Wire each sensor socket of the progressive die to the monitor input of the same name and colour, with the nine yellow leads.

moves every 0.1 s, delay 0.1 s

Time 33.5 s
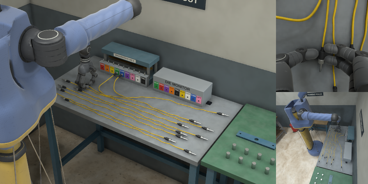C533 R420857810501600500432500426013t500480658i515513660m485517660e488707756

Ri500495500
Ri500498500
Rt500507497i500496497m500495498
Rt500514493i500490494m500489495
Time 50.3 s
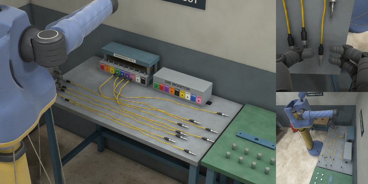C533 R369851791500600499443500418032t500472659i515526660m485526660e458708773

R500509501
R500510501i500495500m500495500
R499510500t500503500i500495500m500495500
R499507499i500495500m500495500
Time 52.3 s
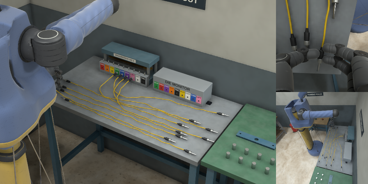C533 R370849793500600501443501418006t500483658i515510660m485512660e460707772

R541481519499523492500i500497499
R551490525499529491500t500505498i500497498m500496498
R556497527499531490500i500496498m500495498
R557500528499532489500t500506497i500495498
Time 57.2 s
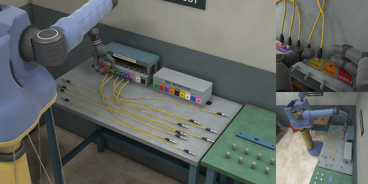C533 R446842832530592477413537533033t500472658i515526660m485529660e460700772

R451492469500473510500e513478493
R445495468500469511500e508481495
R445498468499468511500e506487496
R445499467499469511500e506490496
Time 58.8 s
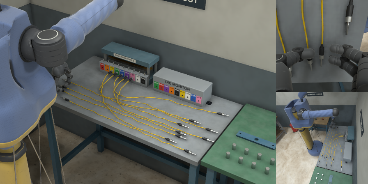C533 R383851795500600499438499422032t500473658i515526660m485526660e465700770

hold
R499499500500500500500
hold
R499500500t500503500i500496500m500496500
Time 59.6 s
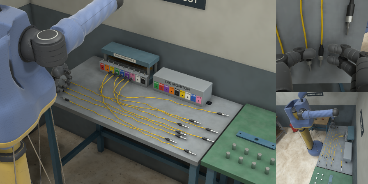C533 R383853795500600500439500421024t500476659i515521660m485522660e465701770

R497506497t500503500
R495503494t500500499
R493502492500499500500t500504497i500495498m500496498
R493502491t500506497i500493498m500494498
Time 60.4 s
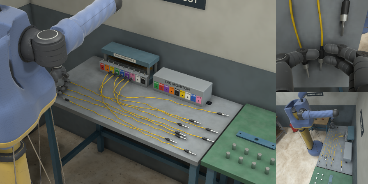C533 R380856792500600500439500421012t500482657i515516660m485517659e464705771

Rt500497502
R499501500t500506500i500495500m500495500
R499502500m500495500
Ri500495500m500495500
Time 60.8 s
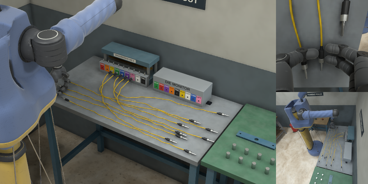C533 R380856792500600500439500421009t500484659i515515660m485516660e463705771

R499502500t500498500i500495500m500501500
Rt500504497i500496498m500496498
Rt500512493i500491495m500489495
Rt500519489i500486492m500484492
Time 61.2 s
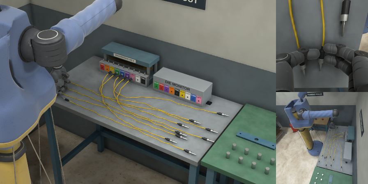C533 R380857792500600500439500421006t500485658i515512660m485515660e464706771

Rt500518489i500486492m500484492
hold
hold
R499499499t500517489
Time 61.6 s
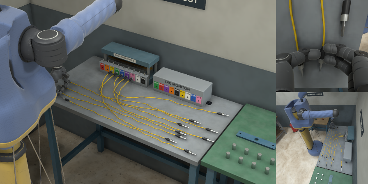C533 R380857792500600500439500421005t500486658i515512659m485514659e464706771

R499490499i500485492
R499479500500501499500i500486492m500485492e502484499
R502470503500503499500t500514492i500489494m500487494e503475498
R507467506500506498500t500513492m500488494
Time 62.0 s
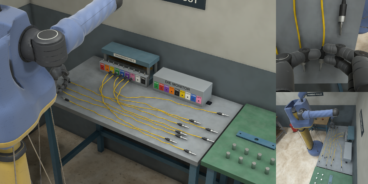C533 R381849792500600500438500422005t500486658i515512659m485514660e464699770

R519472514500514495500
R531481522499523492500t500514491m500487493
R538490529499528490500t500516490i500487493m500485492
R542497532499530489500t500517489i500486492m500484491e496501502
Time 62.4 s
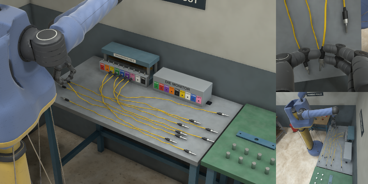C533 R391840799508600498420506440005t500486658i515512660m485514660e466693769

R543500532499531489500t500518488i500485491m500483491e494503503
R543499532499532489500
R544499532500532488500
R544501532500531488500
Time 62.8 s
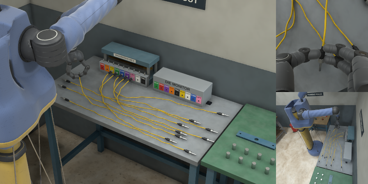C533 R411840813520597489403518483004t500486658i515511659m485514660e465694769

R544505533500531488500
R543510532499530489500e474517512
R540514529500528489500e466515514
R534514527500525490500e467526512
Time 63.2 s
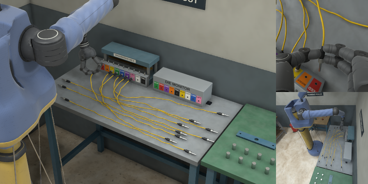C533 R433844829528593474412535532004t500486658i515511659m485514660e455702774

R523511517500517493500e478528508
R512505508501508496500e488517505
R504502502t500517489i500486492m500484491e494509502
R500499500501500499500t500514491i500489494m500487493e495504501
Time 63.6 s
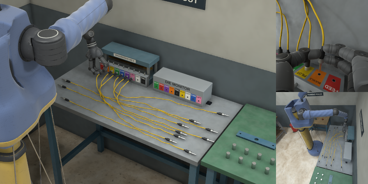C533 R441848834528591469421540547004t500486658i515511659m485514660e451709776

Rt500513492i500490495m500488494
hold
R498499500
hold
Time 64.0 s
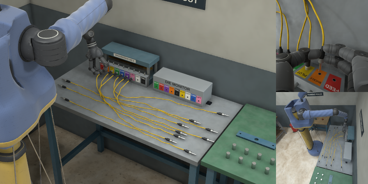C533 R441848834529591470421540547005t500486658i515511660m485514660e450709776

R500499501
R501499503
R501499504500499500500
R502499506
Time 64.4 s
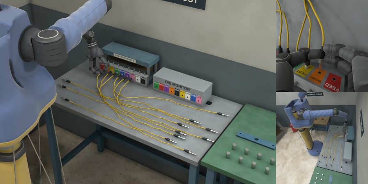C533 R441848835529591470421540546005t500486658i515511660m485514661e450709776

R504499508
R506498509
R507498510t500515490i500488493m500486492
R508499512501500499500t500517489i500486492m500485491
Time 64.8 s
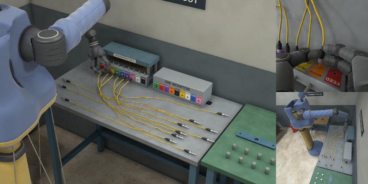C533 R443848838529591470421540546005t500486658i515512660m485514660e447711776

R509499514502499498500t500519488i500485491m500483490
R511498517
R509498515502499499500
R507498512i500485491
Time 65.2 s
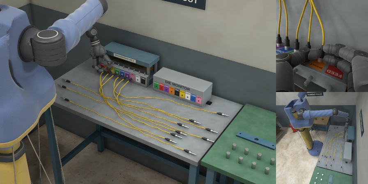C533 R446848842530591472420541545004t500486659i515511660m485513660e444713777

hold
hold
R505498508t500517489i500487492m500486491
R503498505t500505495i500498497m500497496
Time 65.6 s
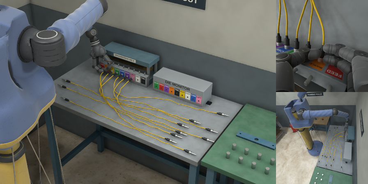C533 R446848842531591473420540544004t500486659i515511660m485513661e445713777

R501498503t500492500i500510500m500509499
R500498502t500486502i500515501m500513500
R499497501t500485503i500516501m500514500
R498496501t500492501i500508501m500515502
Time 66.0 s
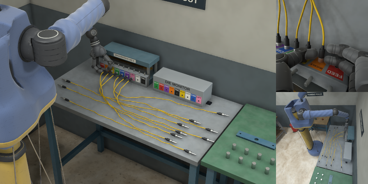C533 R446849842531591474420540545022t500476659i515522660m485518659e447712777

R496492501t500499499i500502500m500512501
R494488501
R494487499
R494488496500499501500
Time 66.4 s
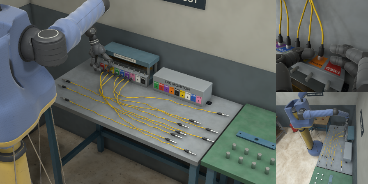C533 R444845843531591473421540546035t500472659i515527660m485532660e447709777

R487489491499492503500m500496500e502486499
R478489487499485505500m500495500
R466490485500476507500m500495500
R459493484500470509500
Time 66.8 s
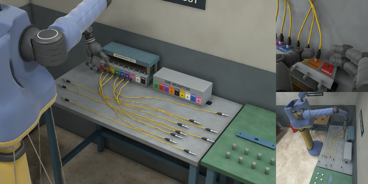C533 R435841838530593480410535526032t500472659i515526660m485528660e451699775

R457495484499467511500
R456498484499466512500e507482496
R456499484499466511500
R456499484499466511500
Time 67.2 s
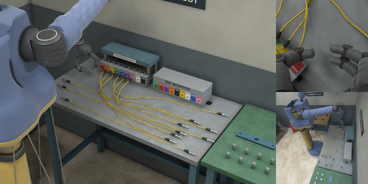C533 R419840832524597491404522483032t500472659i515526660m485526660e454692774

R456498484499466512500
R457500484499466512500
R459507485499467512500e508507498
R462514486499470511500e510522499
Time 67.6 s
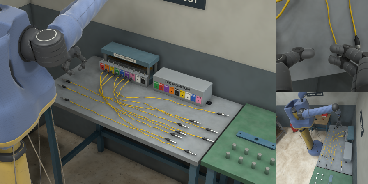C533 R399841826510599499424507436032t500472659i515526660m485526660e455686772

R472520490500478508500
R482522494500486505500
R491516497500493503500
R496509498
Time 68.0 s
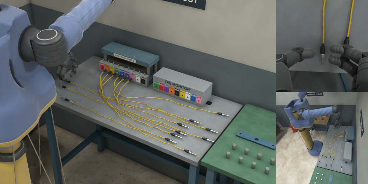C533 R389850822501600500446500416032t500472659i515526660m485526660e457694773

hold
hold
hold
hold
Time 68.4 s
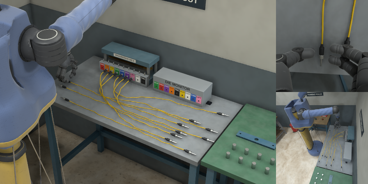C533 R389851822500600500446500416032t500472659i515526660m485526660e457696773

R498504500t500503500i500496500m500496500
R498509500500499499500t500504500i500495500m500495500
R499511500i500495500m500495500
R499511500t500503500i500495500m500495500
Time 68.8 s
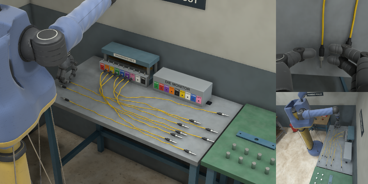C533 R388854822500600500447500415025t500475659i515523660m485523660e456698773

R499508500t500503500i500495500m500495500
R499503499t500503500i500495500m500495500
R499501499t500503500i500495500m500495500
Rt500504500i500495500m500495500
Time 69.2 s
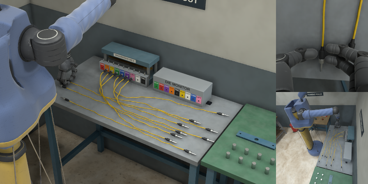C533 R388857822500600500447500415016t500479658i515517660m485517660e456700774

Ri500495500m500495500
Rt500504500i500495500m500495500
Rt500499500i500495500m500501500
Rt500500499i500500499m500499500
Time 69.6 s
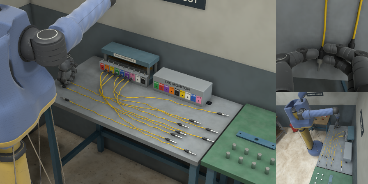C533 R388857822500600500447500415009t500482659i515512660m485513660e456700774

R500499499t500508496i500495497m500494497
R500490500t500515492i500490494m500488494
R500479500t500519489i500485492m500484492
R502469501500503499500e501478498
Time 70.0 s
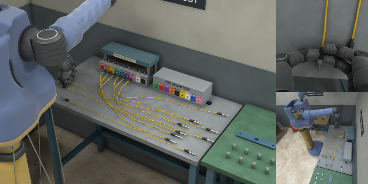C533 R389854822500600500447500415006t500484657i515511659m485512659e456699773

R505467502500507498500t500518490i500485492
R514472506500517494500m500484491
R524480511499527491500t500518489
R531490514499533489500t500518489i500484491m500483491
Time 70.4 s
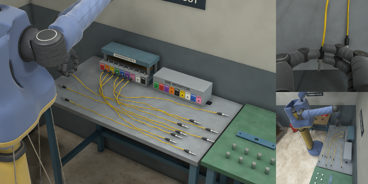C533 R394842824506600500432504427005t500484658i515510660m485512660e458690772

R534497515499536488500e487510506
R534500515499537487500
R534499516500538486500
R535500516500538486500
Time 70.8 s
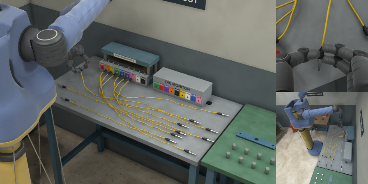C533 R410840831520597491405517473004t500484658i515510660m485512660e454693774

R535501515500537487500
R535506514500536487500e476529509
R532511513500533488500e466523510
R522514510500525491500e467523510
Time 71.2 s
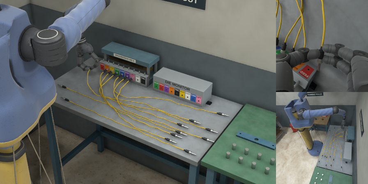C533 R428843838528592474412536532004t500484658i515510660m485512660e444705778

R513514507500515494500
R506511502500507497500
R501506500
R500502499
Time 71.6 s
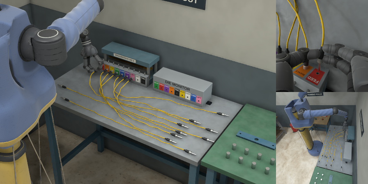C533 R431848840529591469420540544004t500484658i515510660m485512660e439711779

hold
hold
hold
R500498499503499497500
R501498500506499496500
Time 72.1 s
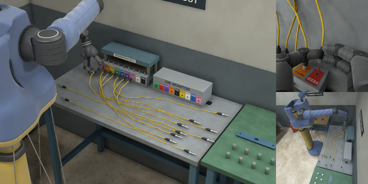C533 R431849840529591470420540544004t500484658i515510660m485512660e439712779

R501498500
R501498502502500499500
R502498505
R503499507
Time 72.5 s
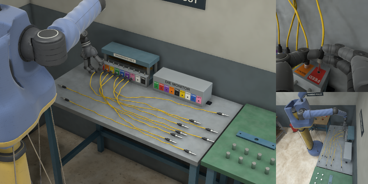C533 R433848840533591475421541546004t500484658i515510660m485512660e441710778

R504499509
R506498510
R507498511
R509498513
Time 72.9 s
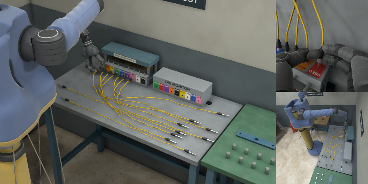C533 R435848844533591475421541546004t500484658i515510660m485512661e439712779

R510498515
R509498516
R507498512
hold
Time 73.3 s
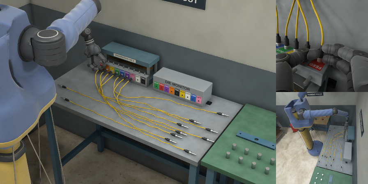C533 R437848848532591474421541545004t500484658i515509660m485511661e435715779

Rt500520488i500484491m500483490
hold
Ri500485491
R505498508t500513492i500492494m500491493
R504498505t500500497i500506498m500504497
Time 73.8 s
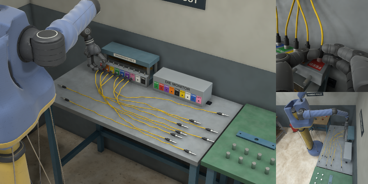C533 R437848848533591475421541545004t500484659i515509660m485511661e435716779

R502498503t500490501i500514500m500514499
R501498501t500488502i500517501m500515499
R499497501t500488504i500517503m500515501
R497496500t500496500i500507501m500515502
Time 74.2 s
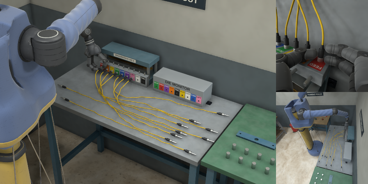C533 R438849848533591475421541545025t500474659i515523660m485519658e437714779

R495491500m500512502
R494487500i500499500m500508502
R494487497499500500500m500499501
R493490493499498501500t500501500m500495500e498493501
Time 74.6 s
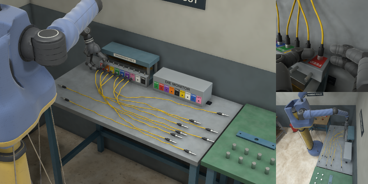C533 R436846848533591475421541545036t500472659i515527660m485533660e437711779

R487489487499492502500m500494500
R479488480499485504500
R470490473499477508500m500498500
R464492468499470510500
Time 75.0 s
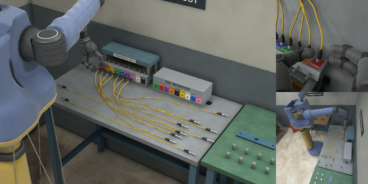C533 R431842843533592479415539535032t500473659i515526660m485527661e441703778

R461495466499467511500e521474492
R459498466498466511500e518478492
R459499466498466511500e515483493
R460499466498466512500e514484493
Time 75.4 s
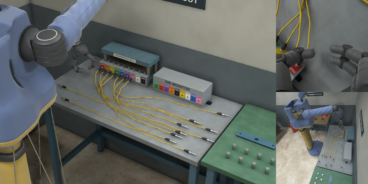C533 R414840829526596492404525489031t500473659i515526660m485526660e451691775

R460499466498466512500
R461500467498466512500
R462507468498467511500
R465514471498470510500
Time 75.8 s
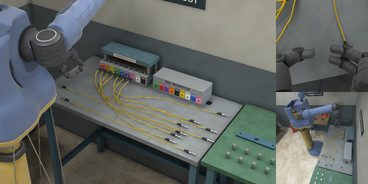C533 R397840815512599500420510441031t500473659i515526660m485526660e456684772

R473520478498478508500e512527499
R483522487499486505500e513533499
R492517494e510528499
R497508498500499501500e509521498
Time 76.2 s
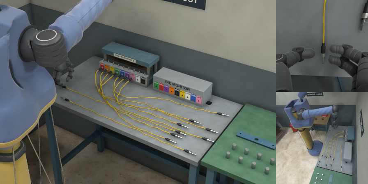C533 R385849805502600500445501417031t500473659i515526660m485526660e459692772

R499503499
hold
hold
hold
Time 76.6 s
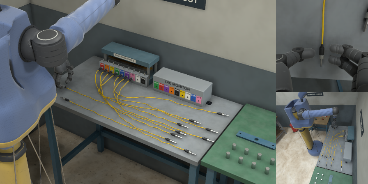C533 R385851805501600500446500416031t500473659i515526660m485526660e461697771

R499504500500499500500t500503500i500496500m500495500e504511499
R499509500500498501500t500504500i500495500e506520498
R499512499t500504500i500495500m500495500e507522499
R499511500t500503500i500495500m500494500e506521498
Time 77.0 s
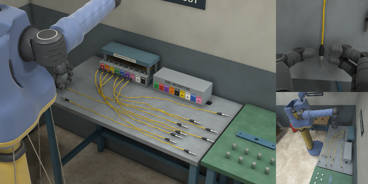C533 R384854805500600500447500415024t500476659i515522660m485522660e464703770

R499508500t500503500i500495500m500495500
R499503500t500503500i500495500m500494500
Rt500503500i500495500m500495500
Rt500504500i500495500m500495500
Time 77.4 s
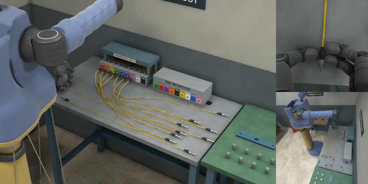C533 R385857806500600500447500415016t500479659i515517660m485517660e464706770

Rt500504500i500495500m500495500
Rt500499500i500495500m500499500
Ri500499500m500501500
Rt500507497i500495497m500494497
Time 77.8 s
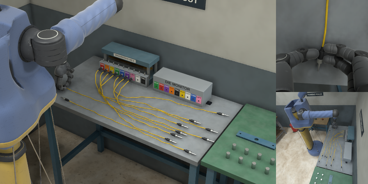C533 R384857805499600500447500415009t500481659i515512660m485513660e464706770

R499499499t500515492i500490494m500488494
R499490499t500519489i500486492m500484492
R499478499t500518489i500485491m500484491
R503470499500502500500i500485492
